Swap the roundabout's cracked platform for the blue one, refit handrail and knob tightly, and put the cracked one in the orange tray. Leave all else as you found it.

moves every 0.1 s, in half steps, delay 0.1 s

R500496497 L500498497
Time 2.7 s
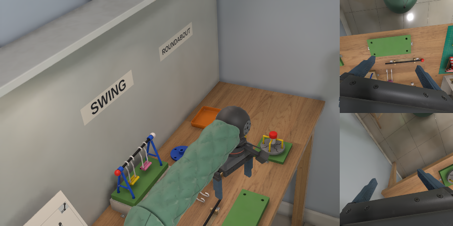C534 R646710558500600500424500435110e757638497 L526703454500600500424500435110e460664348

R500492497 L500492497
R500480497e488480508 L500480497e501488507
R500464497e488462508 L500464497e501470507
R502448496e487450506 L500450497e501458507
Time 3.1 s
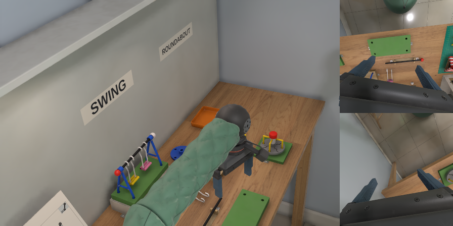C534 R646708559500600500424500435110e757637497 L526701454500600500424500435110e460663348

R502442496e487450506 L499444496e501458507
R500446497e487452506 L499448496e499460508
R500452497e485452507 L500452497e499462508
R500456497e485452507 L500456500e501462510
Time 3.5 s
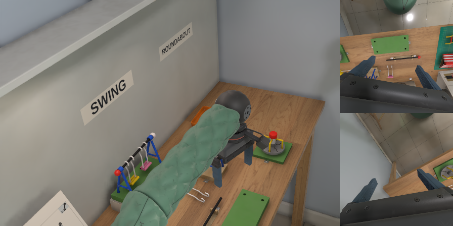C534 R647697558500600500424500435110e757628497 L526690454500600500424500435110e461653348

R500456497e487454509 L500456497e499464508
R500452497e487452509 L500454497e499462508
R500454497e487452509 L500456497e501460507
R500462497e487454509 L500464497e499464508
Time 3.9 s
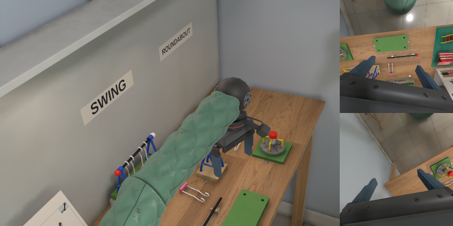C534 R646688558500600500424500435110e757619497 L526681454500600500424500435110e461644348

R500480497e485470510 L499480496e498480507
hold
hold
hold
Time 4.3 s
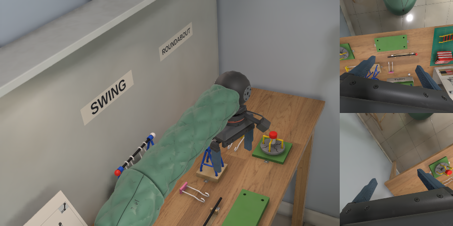C534 R646685558500600500424500435110e757613498 L526678454500600500424500435110e460639348

hold
R500494494
B502500502
B508499508
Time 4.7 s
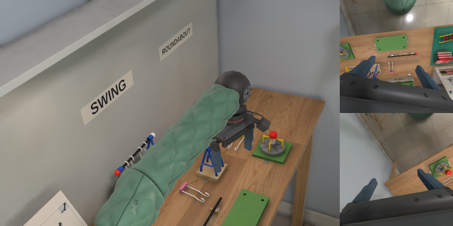C534 R646685558500600500424500435110e757613497 L526678454500600500424500435110e460639348

L499498498 B515498515
B522497523
B527496528
B533496533
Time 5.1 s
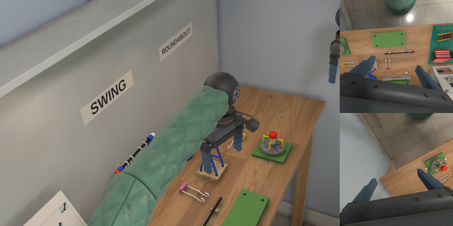C534 R632685564500600500427500431110e747613506 L517678454500600500427500431110e458639345

B535496535
B537496538
B536496537
B533496534
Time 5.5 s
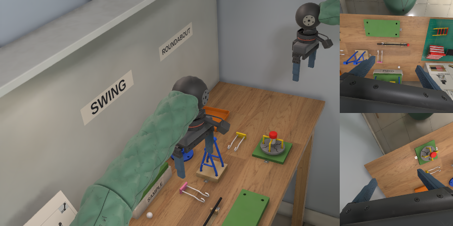C534 R601685573500600500435500424110e723613527 L499678452500600500435500424110e451639338

B530497531
B525497526
B519498519
B511499512
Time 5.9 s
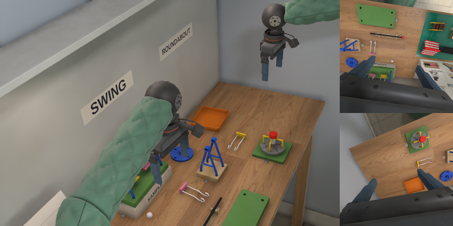C534 R576685578500600500441500419110e700613544 L484678449500600500441500419110e445639330

hold
hold
hold
hold
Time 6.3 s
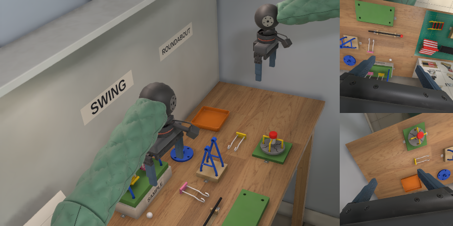C534 R572685578500600500442500418110e695613547 L482678448500600500442500418110e444638328

hold
R490504501500500500460 L505502506500506500460
R481508503500500500460 L516504512500514500460
R468516506500500500460 L532508525500528500460
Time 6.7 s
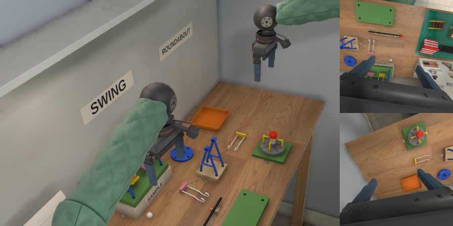C534 R571686579500600500442500418110e694613547 L483679449500600500440500420102e444639329

R455524512500500500460 L543514537500540500460
R434536518501500502460 L559522555500562500474
R418550524501500502475 L569528567502582499500e501522605
R409556526 L577528573502598499500e505524612
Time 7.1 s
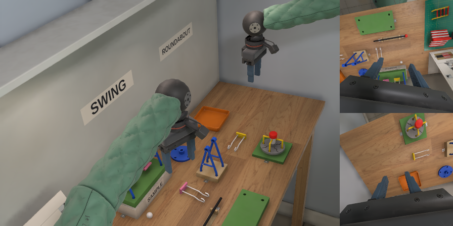C534 R560692582500600500442500418041e682609550 L492682458500600499416499445058e444641341

R407556528 L579528572502604499500e509530614
R409554526 L576526569502604499500e512536611
R409554526501502502500 L572524565502604499500e515538606
R409554526 L569522562503606500500e520536602
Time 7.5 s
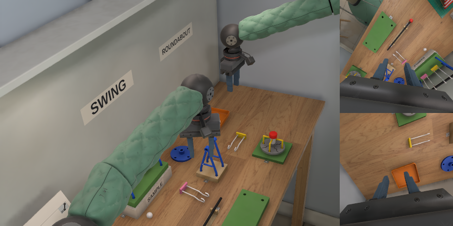C534 R541705589500600500442500418041e659607554 L508689474501600499401501515044e445645363

R412554524 L568524563503608500500e523540599
R432542519 L565524560500604500500e525536592
R450532512 L565524560500606500500
R470518508 L567522559502606499500
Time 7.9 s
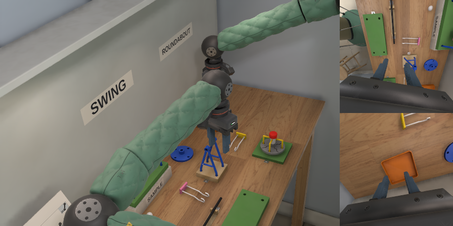C534 R525716594500600500442500419041e638611556 L521694487500600499438501579044e450651382

R481510503 L564522558503606500500
R489504502 L563524557503606500500e537532582
R494502500 L561522558502604499500
L562522560500604500500
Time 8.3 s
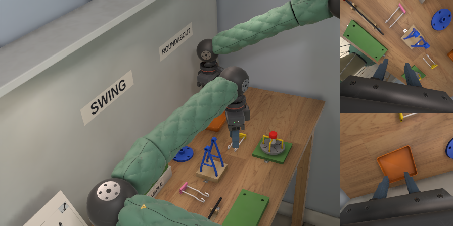C534 R521719595500600500442500419041e633613557 L534699500500600500509500600044e457658399

R500498497 L567526561500608500500
L568526563503606500500e551526577
L571526566502606499500
L573526569503608500500
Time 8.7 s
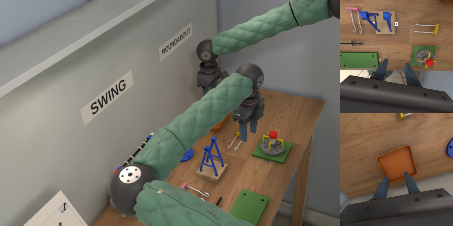C534 R521720595500600500442500419041e632613557 L548705513500600500575500567044e466663415

L574528570502606499500
L574530570502600499500e571526579
Re478510506 L574530570502592499500e576520575
L564526558503572500500
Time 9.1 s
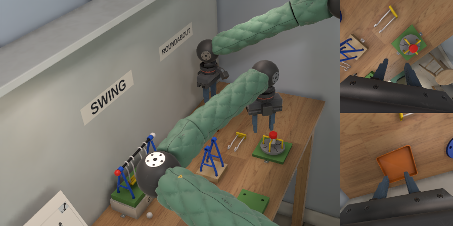C534 R521719595500600500442500419041e632613557 L563712529500600499600500500044e479667431

L547524542503548500500
L528508526503530500500
L517506514502518499500
L509504508502510499500
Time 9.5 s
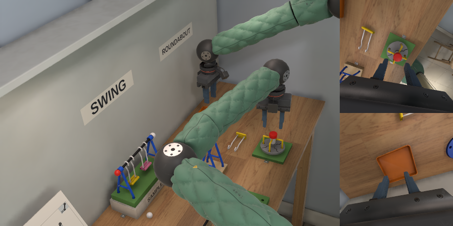C534 R521720595500600500442500419041e632613556 L572716537500600500595500468044e490669441

L508502503500506500500
L506500500
hold
hold
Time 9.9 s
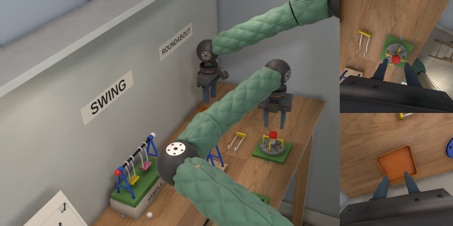C534 R521720595500600500442500419041e632613557 L573717538500600499593500464044e491670442

hold
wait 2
R500494497 L500496494
R500492494 L500494494
R499492493
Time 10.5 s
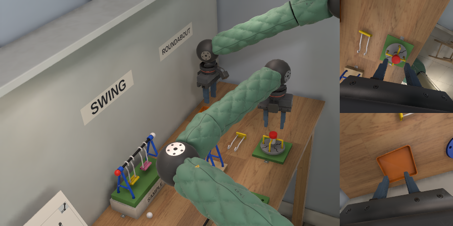C534 R521719595500600500442500419041e632613557 L573717538500600500593500464044e491670442

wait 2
L500496497
L500498497
L499506496
L499518493
